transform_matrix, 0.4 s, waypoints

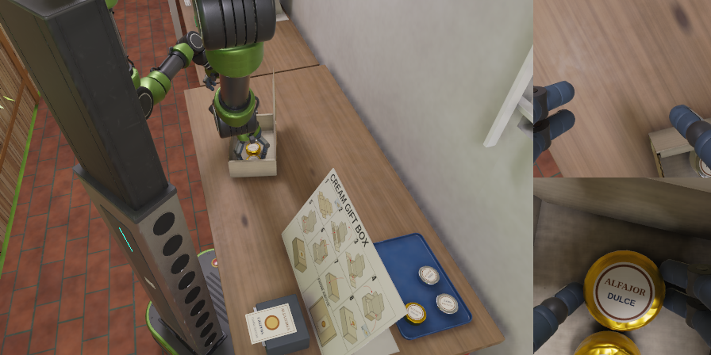R 364 51 24, -15 -27 -95, -86 50 0, 53, tips 0 -35 145, 12 35 147, -12 36 146. L 485 303 163, 31 18 -93, 38 -92 -6, 69, tips 0 44 145, 12 -43 147, -12 -42 147. Base. Camera -351 -675 1052, 49 46 -74, 65 -76 -4
right matrix: -0.480 -0.864 -0.154 0.364 -0.822 0.504 -0.267 0.051 0.308 -0.002 -0.951 0.024; gripper: 0.053; thumb: 0.000 -0.035 0.145; index: 0.012 0.035 0.147; middle: -0.012 0.036 0.146
left matrix: 0.873 0.377 0.309 0.485 0.334 -0.925 0.182 0.303 0.354 -0.056 -0.934 0.163; gripper: 0.069; thumb: 0.000 0.044 0.145; index: 0.012 -0.043 0.147; middle: -0.012 -0.042 0.147
base: 0.000 0.000 0.000

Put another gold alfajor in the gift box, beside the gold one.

right matrix: -0.480 -0.864 -0.152 0.364 -0.821 0.503 -0.268 0.051 0.308 -0.004 -0.951 0.023; gripper: 0.070; thumb: 0.000 -0.043 0.146; index: 0.012 0.042 0.147; middle: -0.012 0.046 0.147
left matrix: 0.873 0.377 0.308 0.485 0.334 -0.925 0.183 0.303 0.354 -0.057 -0.933 0.163; gripper: 0.070; index: 0.012 -0.044 0.147; middle: -0.012 -0.044 0.147
